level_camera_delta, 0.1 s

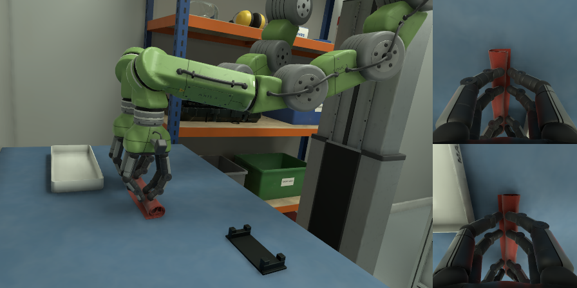R -182 271 724, 0 100 0, 88 0 47, 3, tips 19 -10 147, 18 8 146, -18 8 145, -18 -11 147. L -124 271 614, 0 100 0, -88 0 -47, 3, tips 18 11 147, 18 -8 145, -18 -8 145, -18 11 147. Base. Camera 308, 3 24 97, 99 -11 0

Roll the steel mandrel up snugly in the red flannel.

R483504491500500500502t500500500i500502501m500502501r500500500 L483504491500500500501t500499500i500498501m500499501r500499500 B500500500
